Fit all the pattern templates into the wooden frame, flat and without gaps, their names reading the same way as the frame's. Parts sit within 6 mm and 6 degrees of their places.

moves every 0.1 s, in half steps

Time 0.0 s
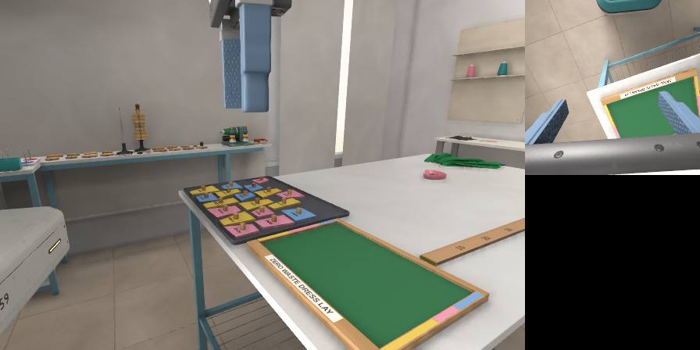C515 R494505322501600499476501597110e406418330

hold
B503500503
B509500509
B518500520
B527501533
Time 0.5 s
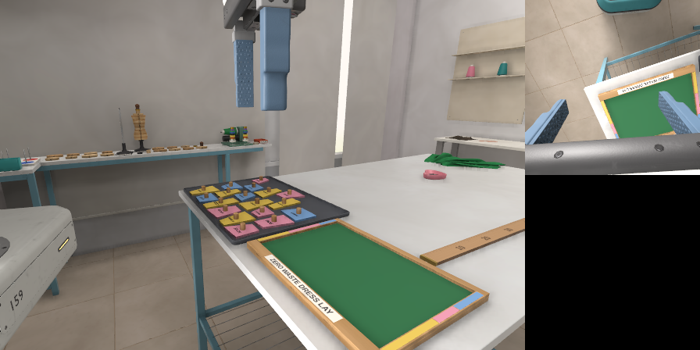C515 R497505325501600500474501597110e410418332

R502502503 B535501544
B541502553
B546503560
R501500502 B548504565
R501500502 B548504566
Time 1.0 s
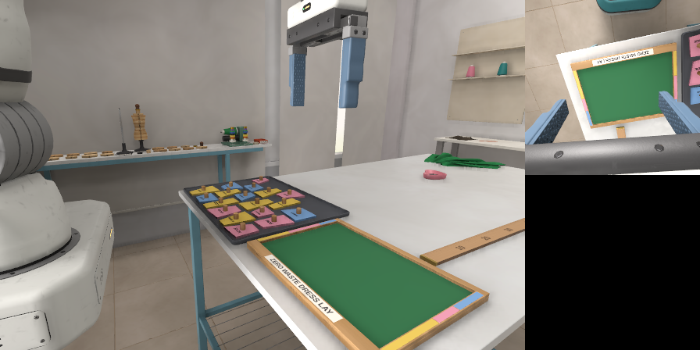C515 R520505353501600500459501591110e430418344

B546505563
B543507557
B537507548
B529508535
B521510516
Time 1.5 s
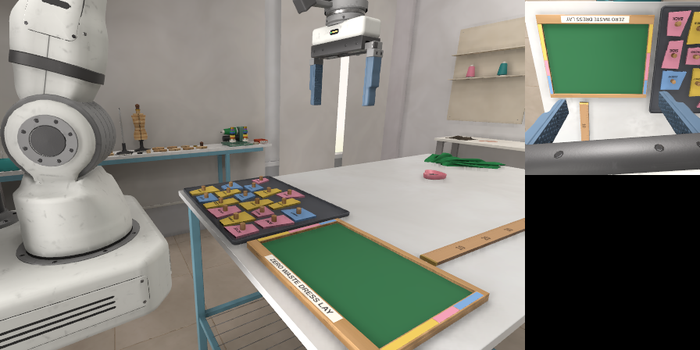C515 R534505384501600500443501582110e448418359

R499498496 B511511499
hold
hold
hold
hold
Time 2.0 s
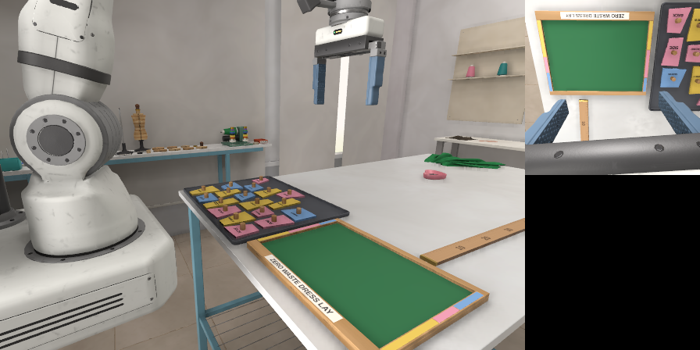C515 R535505384501600500444501583110e450418360

hold
hold
R496504505500504500460 B500500500
R491512516500508500460
R482522527500514500460
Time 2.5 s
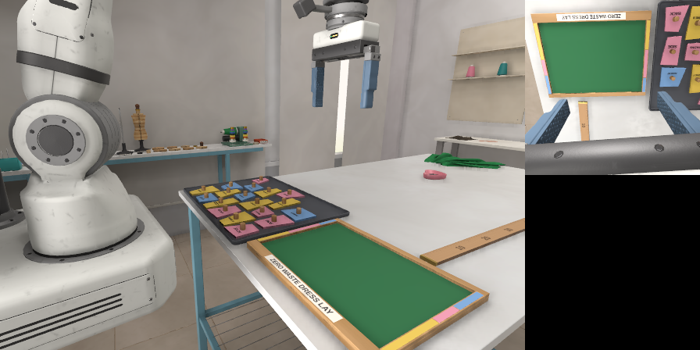C515 R534506385501600500447501585102e450418360

R475532541500520500460
R466542557500528500460
R458550567500534500460
R454556572500536500460
R453558574502538499460
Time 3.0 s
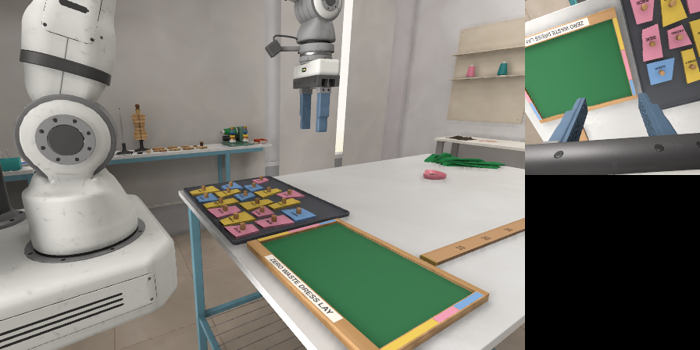C515 R525518400501600499470501595062e450418365

R453556574502540499500
R452554575501540502500
R453554577501538502500
R453556577502538499500
R452554575502538499500
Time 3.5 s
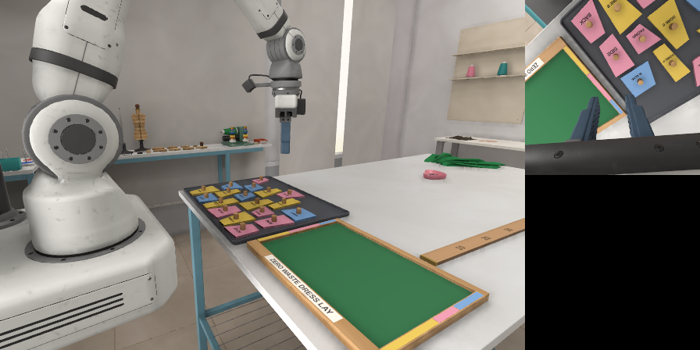C515 R511535423502600500509500600031e453420374

R450552577500540500500
R451552578500540500500
R452552580502538499500
R452550580502538499500
R451548578502540499500
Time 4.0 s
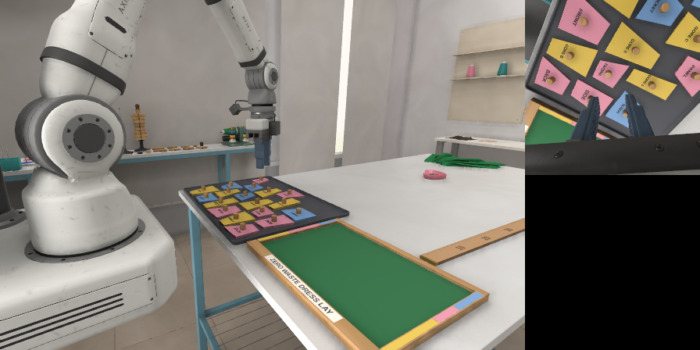C515 R499547442502600499541500591031e456425389

R451546578502540499500
R451544581502538499500
R449544582502538499500
R449542582502538499500
R451538581500538500500
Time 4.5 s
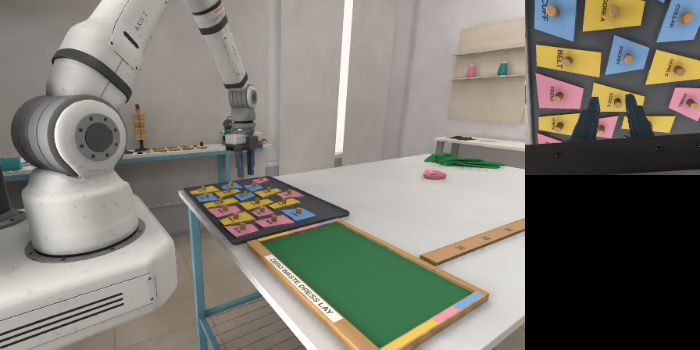C515 R484560466503600499573499569031e455434407

R453534577500536500500
R459526568502532499500
R466518554503526501500
R477512534503516501500
R487508521500508500500
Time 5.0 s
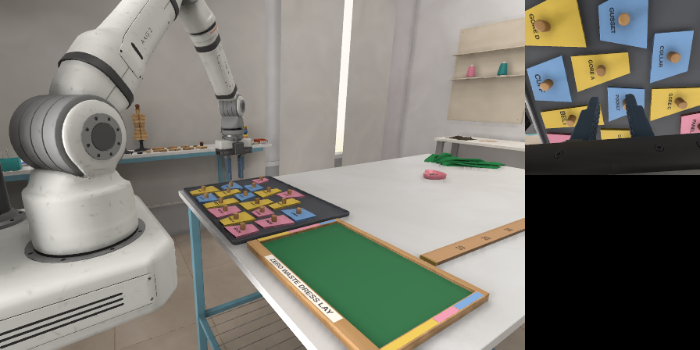C515 R475566481503600499587498550031e452442419

hold
hold
hold
hold
R488514508503500501500
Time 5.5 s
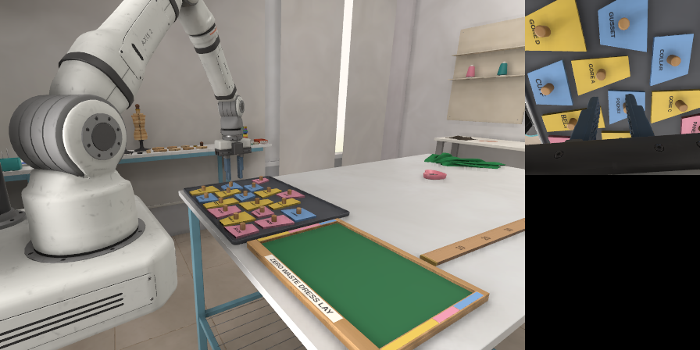C515 R475566482503600499587498549031e452443420

R477528513504502502500
R471536514505502504500
R474534515
R484528508502500503500
R495524503501500502500
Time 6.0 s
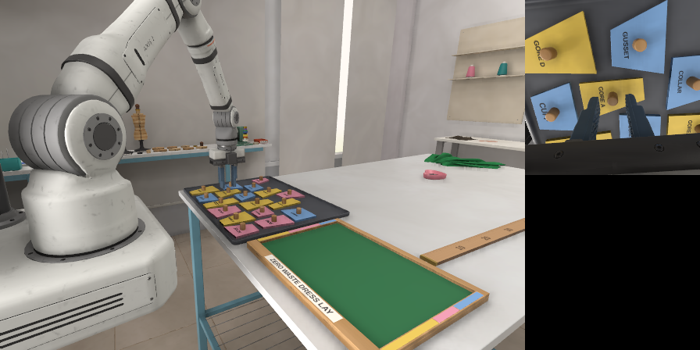C515 R469575485500600502588499548031e451447425

R502522499
R500520500
R500514500
R500504500
hold
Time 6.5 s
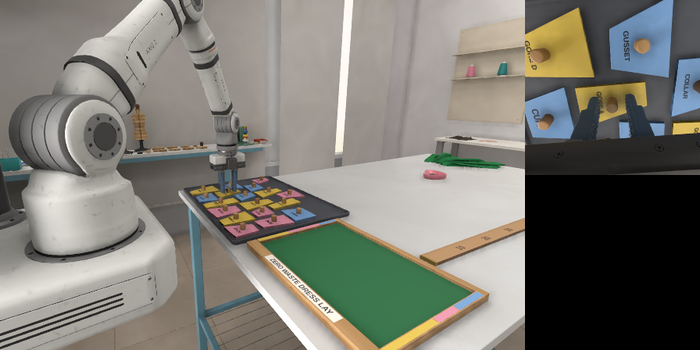C515 R469579485500600502588499548031e452449427

R500498500500500500469
hold
R500500500
hold
hold
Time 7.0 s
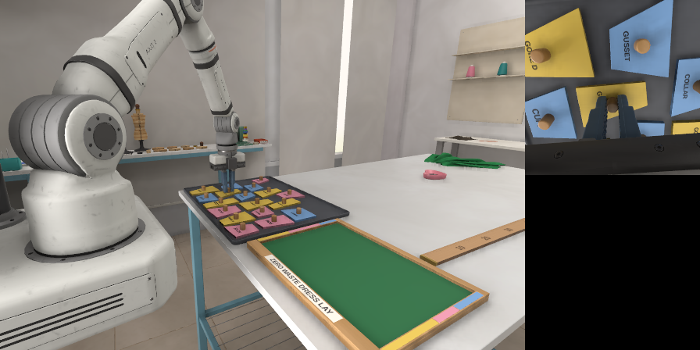C515 R469579485500600502588499548012e452449427

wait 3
R500490500
R501478497
R505462489
R512452475
R523454448
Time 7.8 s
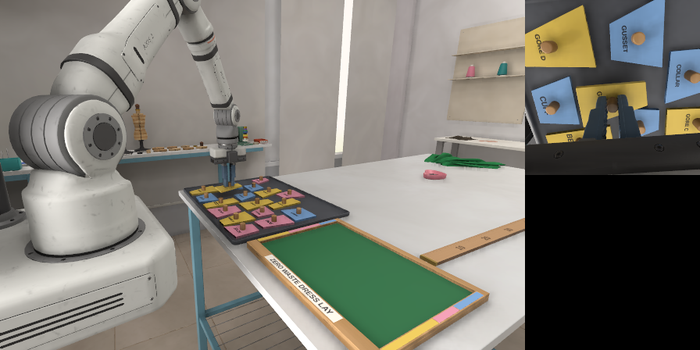C515 R470571482500600502588499548012e451444422

R533466423
R541482407
R543492402
R544498401
R544498401
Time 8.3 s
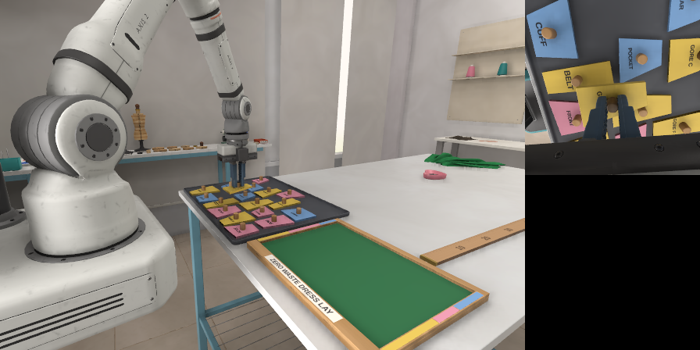C515 R481567458500600503587499548012e456434407

R544500401
R543500402
R543500402
R543498402
R544498401
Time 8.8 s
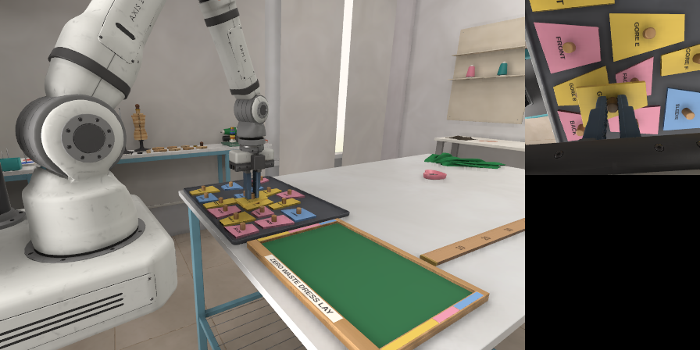C515 R493567432500600502587499548012e462429394

R544500401
R545500402
R544500403
R544502403
R541508407
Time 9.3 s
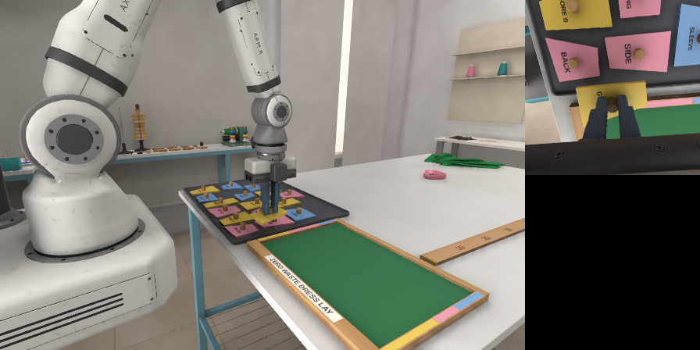C515 R504567405500600502587499548012e468427380

R533520427
R523530448
R514530474
R504524492
R500512500
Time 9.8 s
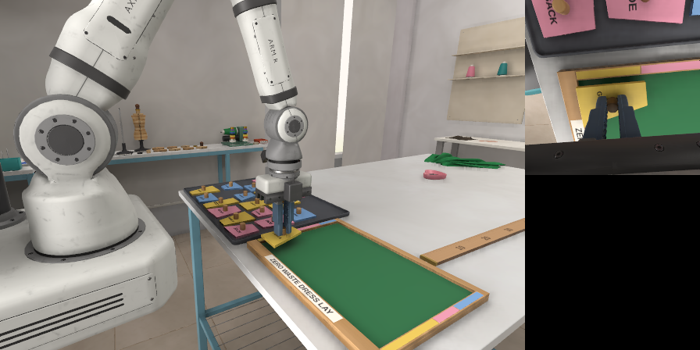C515 R510574393500600502588499548012e477430377

hold
hold
R498506501
R498514501
R498514501
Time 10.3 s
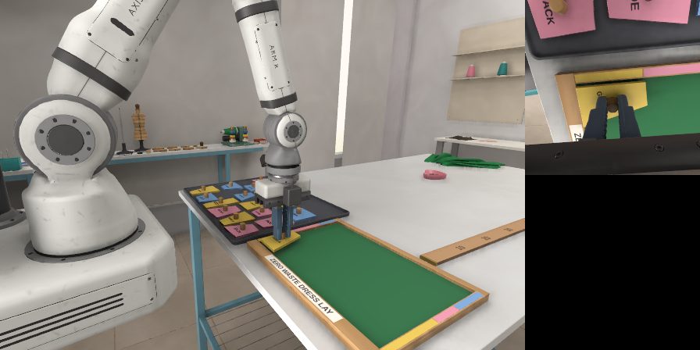C515 R510576393500600501587499548012e478431378

R498510501
R497506502
R494506502
R496504501
R497504499
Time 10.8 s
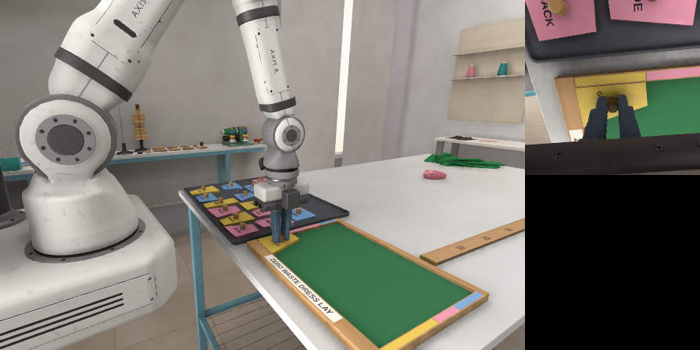C515 R509578394501600502587499548012e480432379

hold
hold
R498502501500500500518
hold
hold
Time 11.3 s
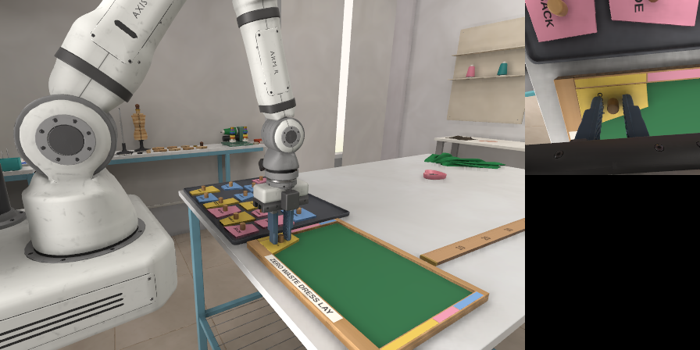C515 R509578394500600501587499549028e480433379

hold
hold
hold
R500490500
R498478501
R492464510
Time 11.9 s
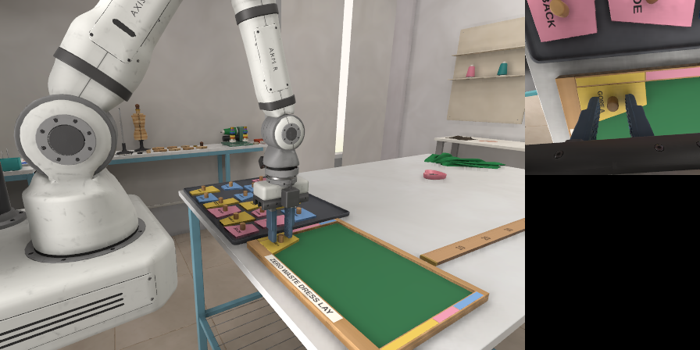C515 R509576394500600502587499548030e478431378

R481458525
R462464547
R445476568
R436488581
R433496583
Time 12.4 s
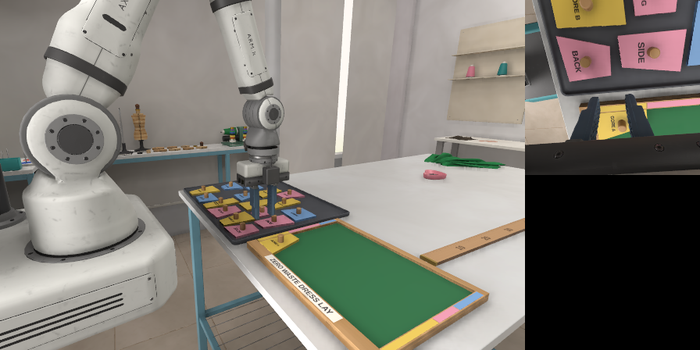C515 R499568406501600501587499548030e465426382

R434502581
R437506578
R446514567
R460522551
R477524530
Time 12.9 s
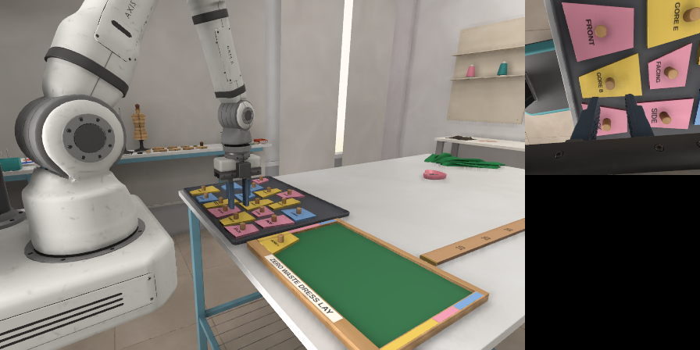C515 R482571427501600501587499548030e459428394

R490520514
R495510503500500500500
R498504501
hold
hold
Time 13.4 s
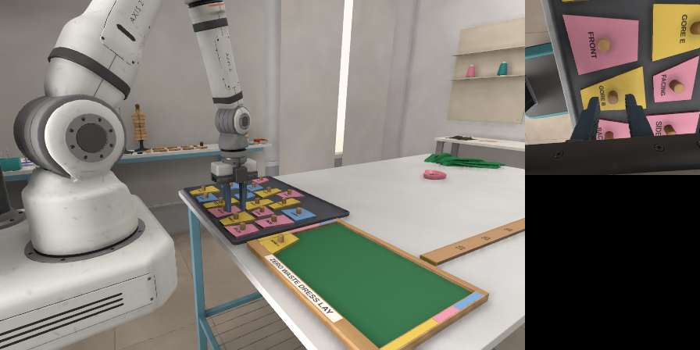C515 R481574428501600501587499548030e460430398

R500512500
R500522500
R501526502499500503500
R500522500
R500514500
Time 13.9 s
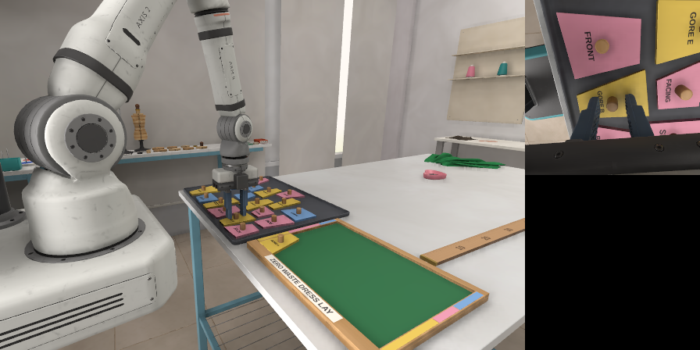C515 R481579429499600501587500548030e463433401

hold
hold
R500498500500500500470
hold
hold
hold
